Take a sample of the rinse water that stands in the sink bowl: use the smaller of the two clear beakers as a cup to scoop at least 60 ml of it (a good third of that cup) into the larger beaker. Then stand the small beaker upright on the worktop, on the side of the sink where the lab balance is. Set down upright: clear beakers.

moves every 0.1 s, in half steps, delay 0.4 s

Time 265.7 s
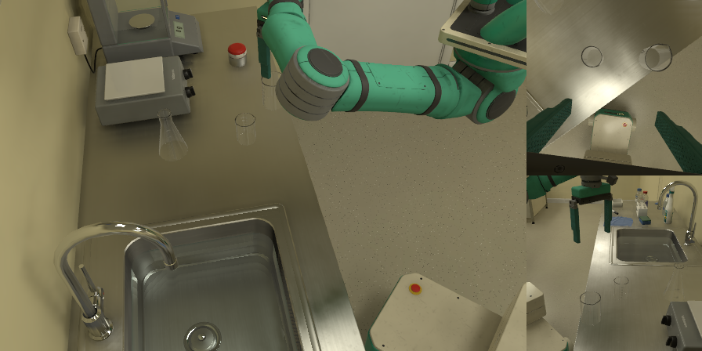C548 R508697524500600500558500582128e519639429

hold
R499506501501498501500
R496514501504494507495
R489524500507488513500
R483534500511482517496
R480540500513480521500
R480542500512480524496
R480542500511480526500e512502475
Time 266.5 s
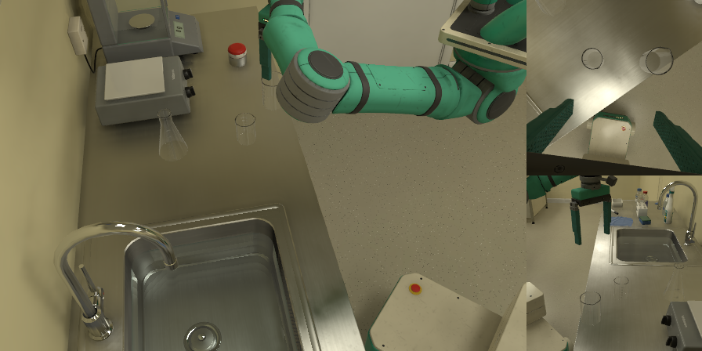C548 R507700525496600502555500584123e519640428

R480542500511480526496e504514482
R482540498511478526500e497526489
R482540498511478526497
R480540497508480526500
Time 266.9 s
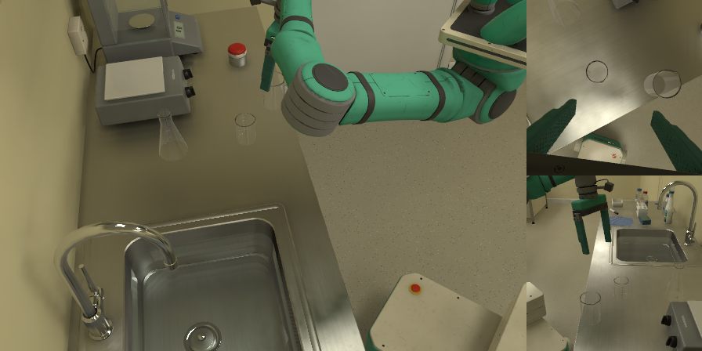C548 R502709524479597509541501591115e521642422

R480540497505480526496
R480540497504480527500
R482540496504480527496e478512535
R482540493504478527500e475516544
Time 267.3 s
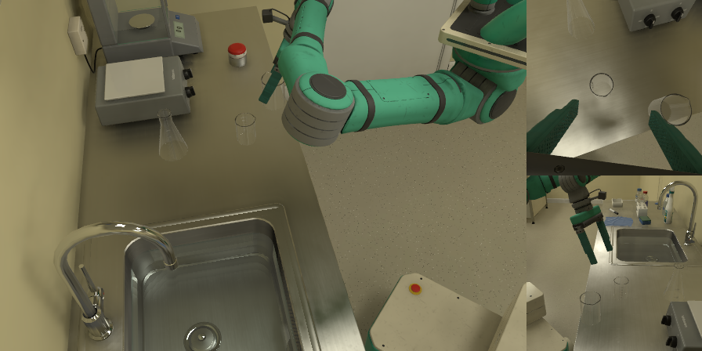C548 R498718524459591511526500597108e521646420

R482538493501478527497
R483536494500480525500
R483532494500482525500
R487526496500486520500
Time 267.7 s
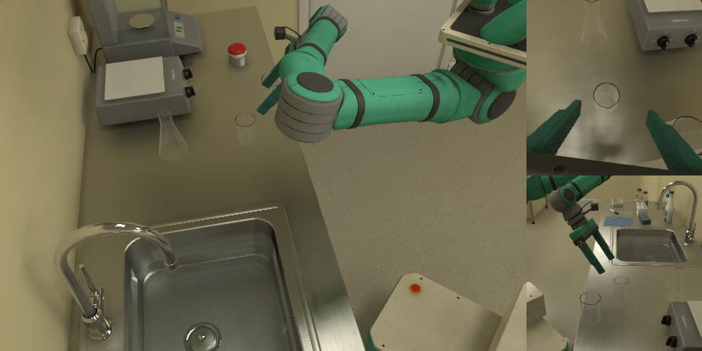C548 R494727523441580506510500599100e517649425

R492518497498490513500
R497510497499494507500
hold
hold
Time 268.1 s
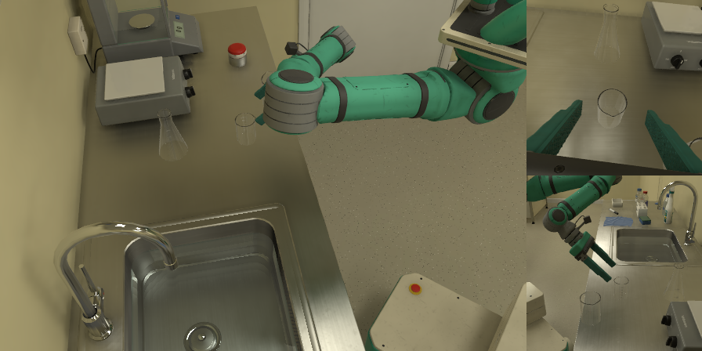C548 R490735522426568497495500600097e511655436

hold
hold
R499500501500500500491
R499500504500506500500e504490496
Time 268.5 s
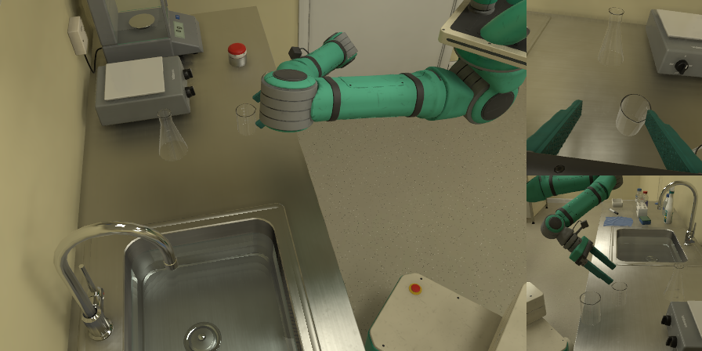C548 R490737521424564494492500600097e509659441

R498500510500514500500e506484486
R496500516500522500500
R496500521500528500500
R496498521500532500500
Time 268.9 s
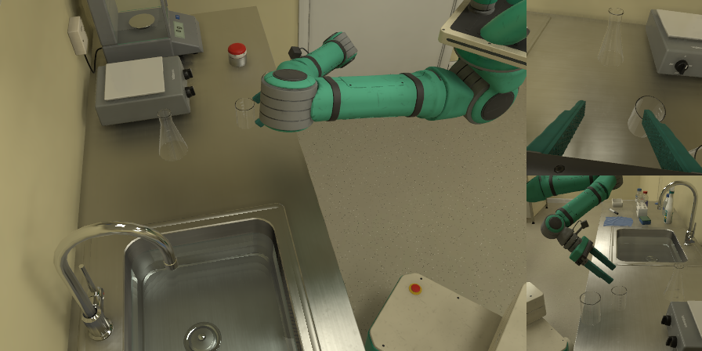C548 R489737522424564494493500600088e509659441

R496500524500534500500e520482455
R497500523500532500500e522482456
R497502523501532499500e520490455
R488520525501530499500e516506462
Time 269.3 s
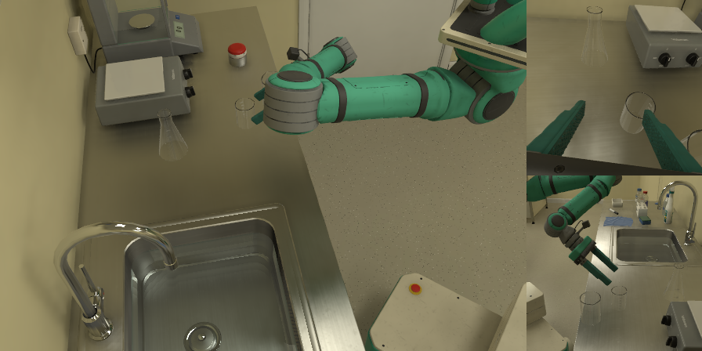C548 R489737525424564508510500599088e511656436

R477540528500526500500e504526476
R466556525500516500500e492544494
R462564521e486554508
R464556518e486550514
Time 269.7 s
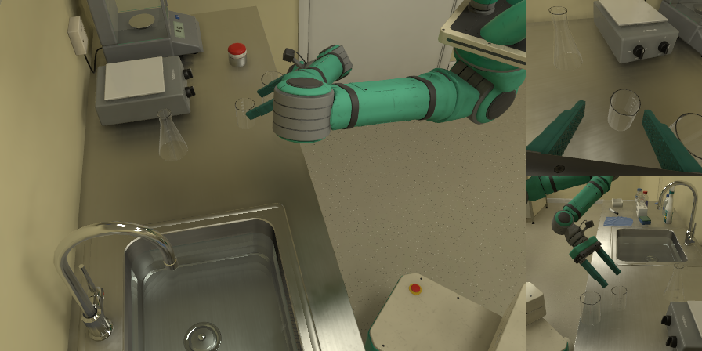C548 R487737530428564526534500594088e515653427

R467544515e489538514
R476530512
R483518508
R491508503
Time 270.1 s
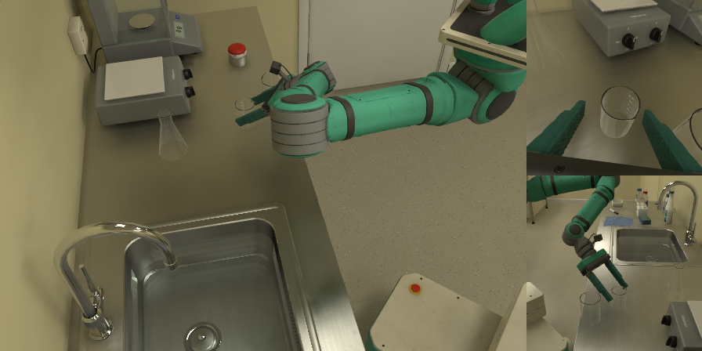C548 R480750536431564532543501590088e514661426

hold
hold
R500500500500500500460
R500500500500500500460
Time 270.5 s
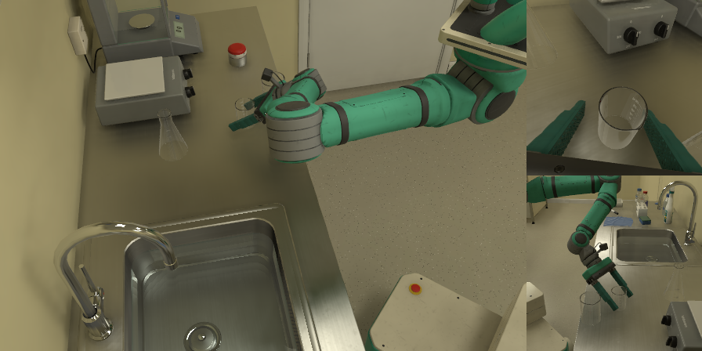C548 R475756538431564532543500590088e512667428

R500500500500500500460
R500500500500500500490
R500490500500500500490
R503474497500500500490
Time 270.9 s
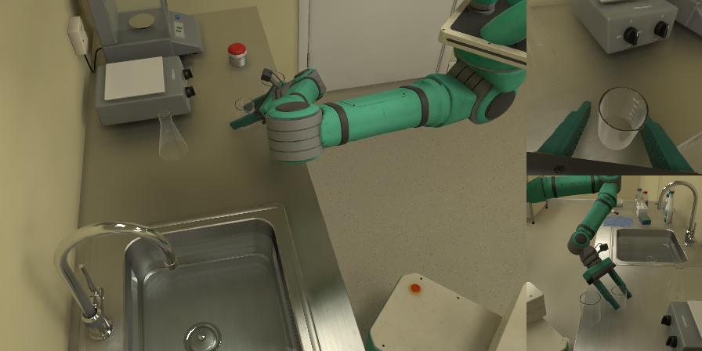C548 R475756538431564533543500590057e512668428

R501452499e507456496
R501432504e511436500
R501432504e511438500
R500446503e511454500
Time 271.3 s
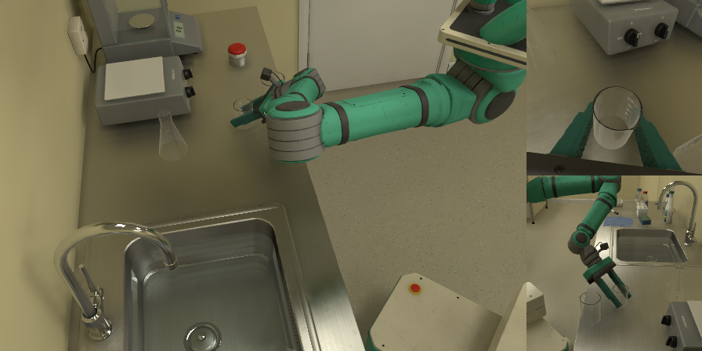C548 R475754537431564532542500591054e512667428

R500466500e507474499
R497486500e504490499
R497498497e501498499
hold
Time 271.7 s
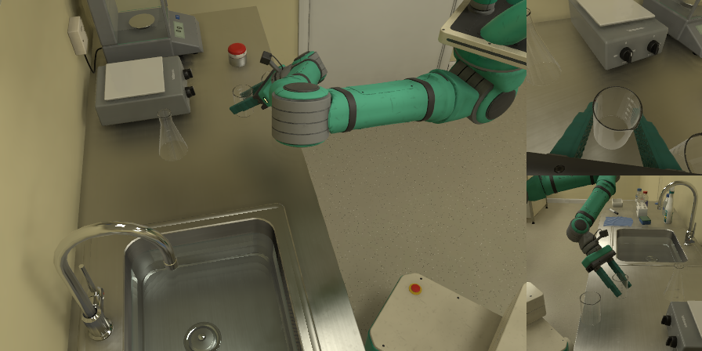C548 R475741538431564533543500590054e515656427

R500500500
R499500490500496497500
R499502473499490496500
R499504448497484491500
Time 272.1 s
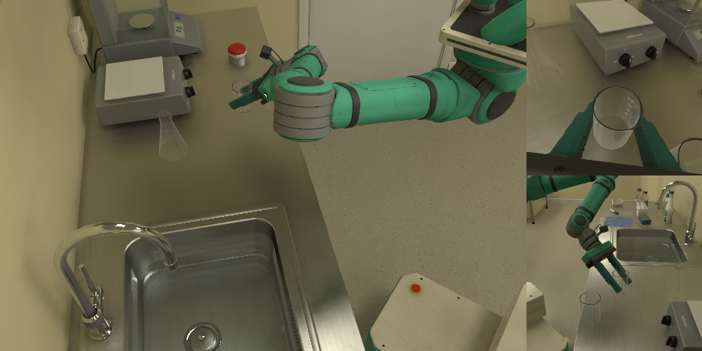C548 R475738538431564533543500590054e516652427

R501506424494474486500e520474475
R501508407495470483500e522490462
R501508401495468483500e523512449
R500508400496466482500
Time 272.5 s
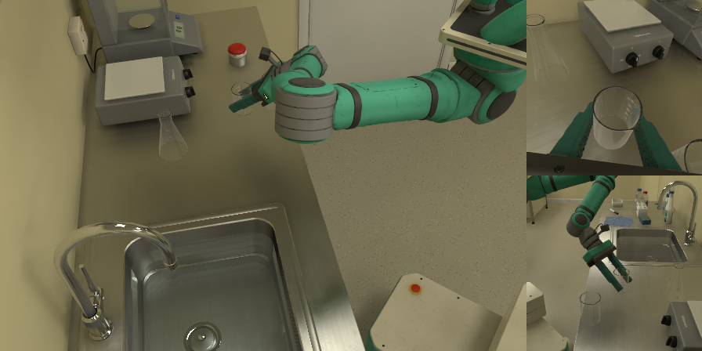C548 R475738534431566529538500592054e516652426

R502506402497466480500
R502506402497466480500e533482459
R502508402499468482500e536482459
R504508401500468480500e537486458
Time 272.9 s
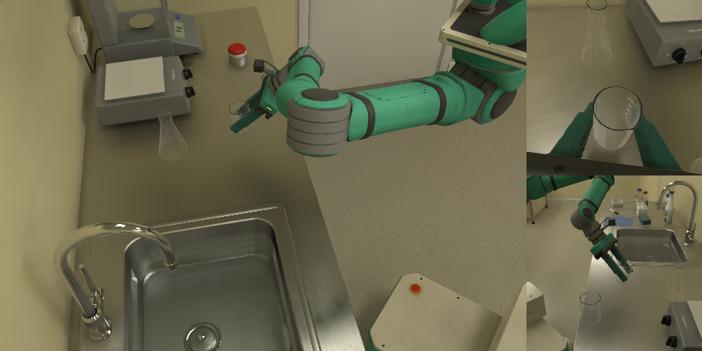C548 R475740513435575511516499599054e521651416

R502506402502466482500e540490455
R504506404502466482500e540492458
R505506405504468482500e541496457
R504506407506468480500e544498457
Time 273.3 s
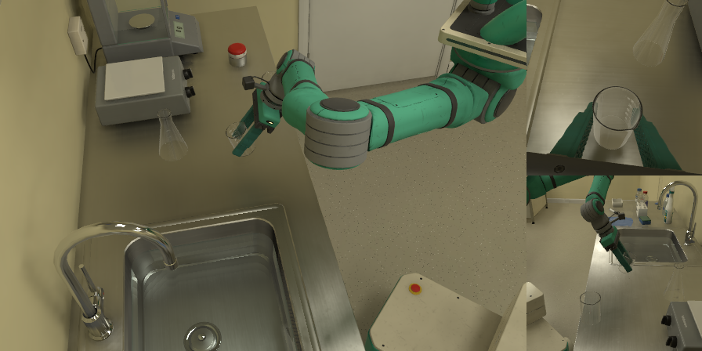C548 R476742492446584496491499600054e529648407

R504506407507466482500e543502458
R504506407506466483500e544504459
R505506408507468485500e543506461
R504506410510468485500e544510462
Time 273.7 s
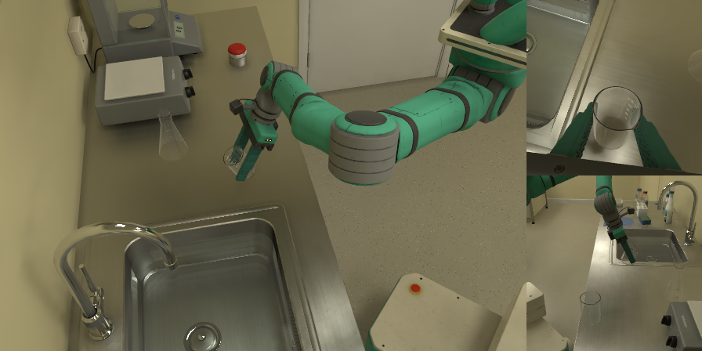C548 R477743471461591487467499594054e538647396

R504504410510468485500e544512462
R504508410511468486500e541516465
R504514412513468485500e539522468
R504532421516470485500e530538471
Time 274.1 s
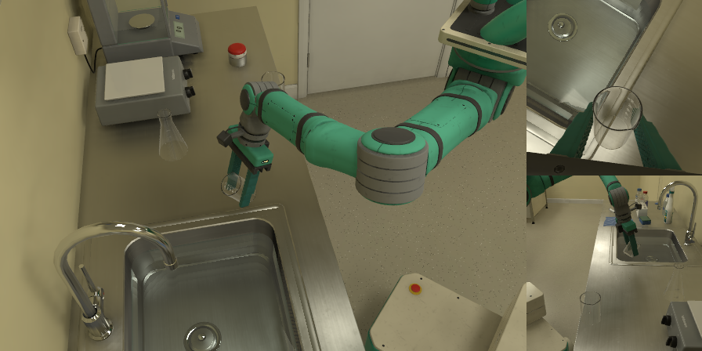C548 R478745450477596485444500583054e548648387

R502558434519474485500e521556473
R502582451519482485500e509572480
R500598472517490486500e497582489
R500600489514496489500e490582496
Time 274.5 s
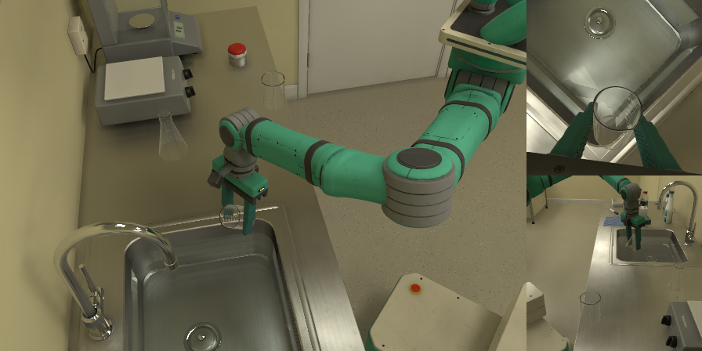C548 R478747431492599491426500567054e557652379

R500594497514500492500e490574501
R500578500513500493500e491560503
R499558501509500494500
R499544501504500496500
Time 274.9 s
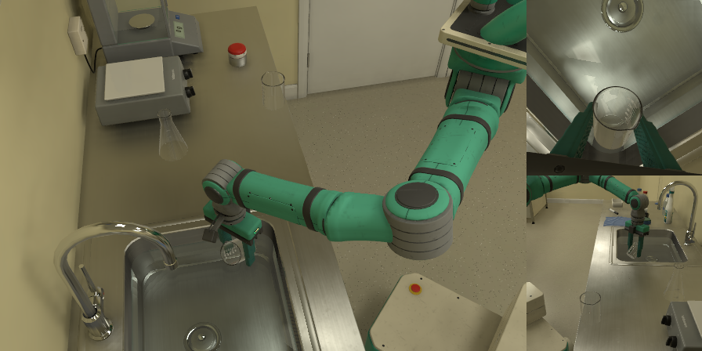C548 R479766422504600505418500558054e559667375

R499538499506500497500
R497530494503500500500
R493520490497500503500
R490506487493500504500
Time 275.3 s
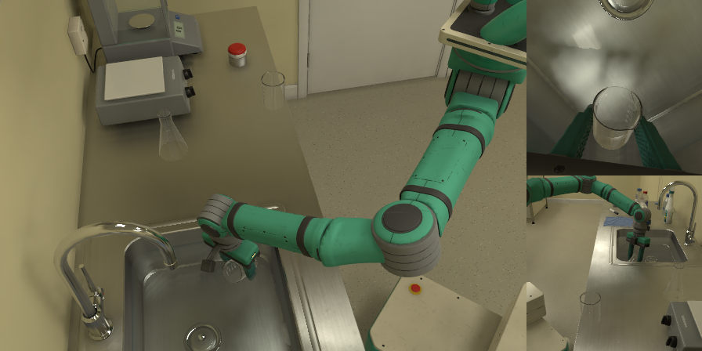C548 R479782421510599513418500558055e557681376

R490492487491500506500
R492482489489500508500
R493476490489500508500e503464497
R494468491487500510500
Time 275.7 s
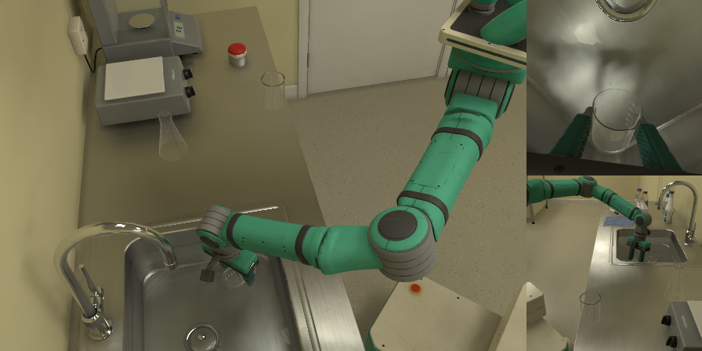C548 R478788420509599514418500558055e556686376

R496460493484500510500
R494454494481500513500
R494452494477500517500
R496452496472500519500
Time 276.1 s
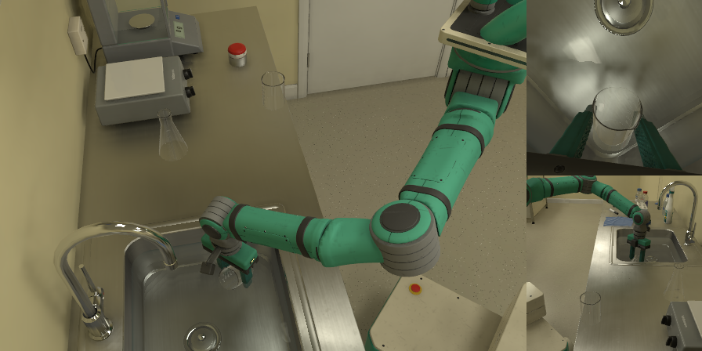C548 R476784417503600505418500558055e557681376

R496456496470500521500e493442513
R496460496470500521500e489446514
R496460493470500521500
R496460493470500521500
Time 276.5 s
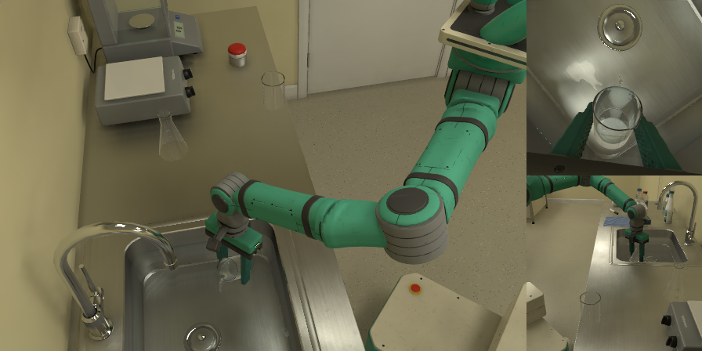C548 R475774416492599489418500558055e558671375

R497464494472500517500
R499474499479500513500
R499486499
hold
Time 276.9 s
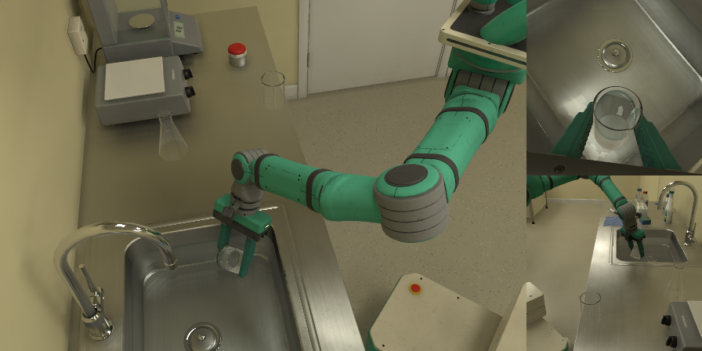C548 R474765414476591467418499558055e556660378

hold
hold
hold
hold
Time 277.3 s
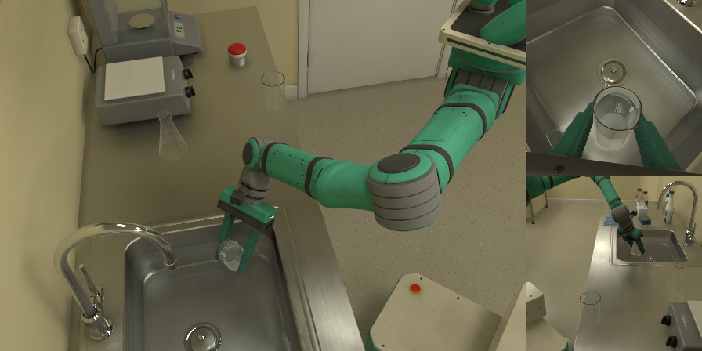C548 R473760414469584456418500558055e553656381

hold
hold
R500498500499500501500
R500494500496500504500
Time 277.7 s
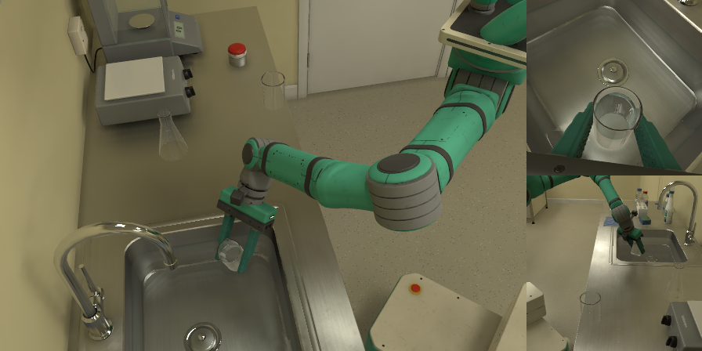C548 R473760414469585456418500558055e553656381

R499488501494500506500e493490507
R499490501496500504500e493490507
hold
hold
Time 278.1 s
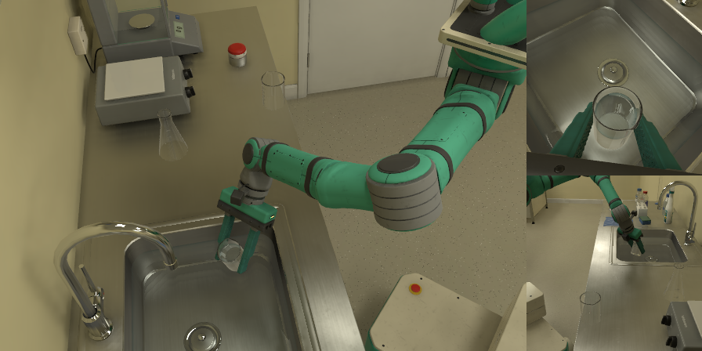C548 R473760414469584456418500558055e553656381

hold
hold
hold
hold
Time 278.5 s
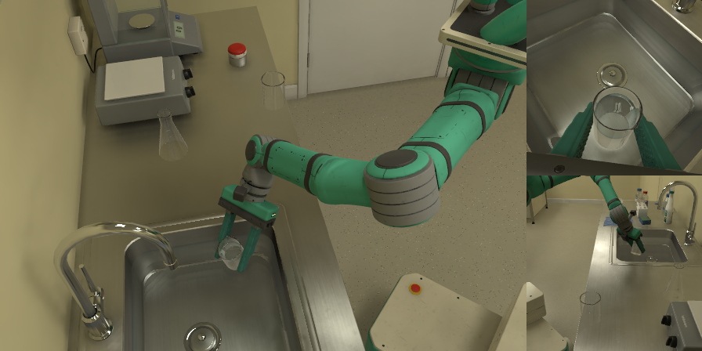C548 R473759414467582453418500558055e552655382

hold
hold
hold
hold
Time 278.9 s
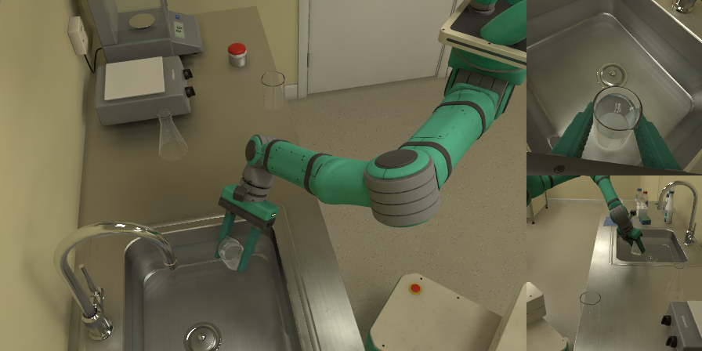C548 R473759414467582454418500558055e552655382

R504492510
R510482524500502500500
R514468543499506499500
R518458555499508499500e488466520
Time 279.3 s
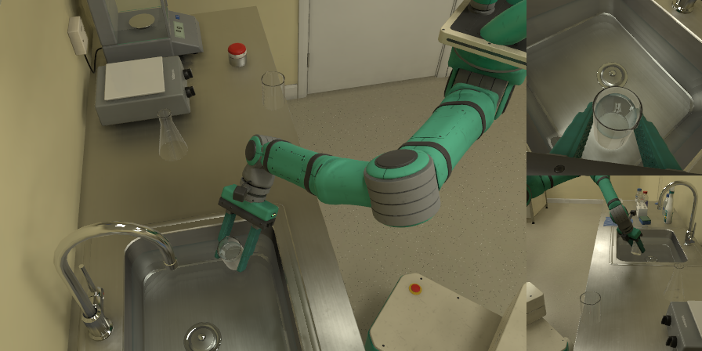C548 R473759414467582454418500558055e552655382

R520450570501508499500e487468521
R525446579501508499500e487498510
R526448584501510499500e481504513
R527454585500510500500e473488527
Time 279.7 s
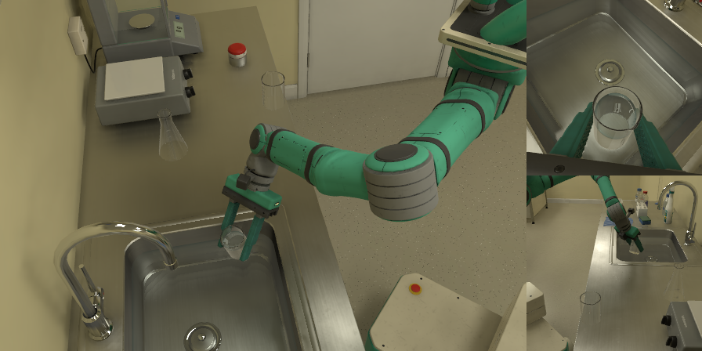C548 R476754421466582454420500560055e551653383

R529460589500510500500e464480538
R529468592501510499500e457482545
R529476595501512499500e451486550
R530484596500512500500e447492557
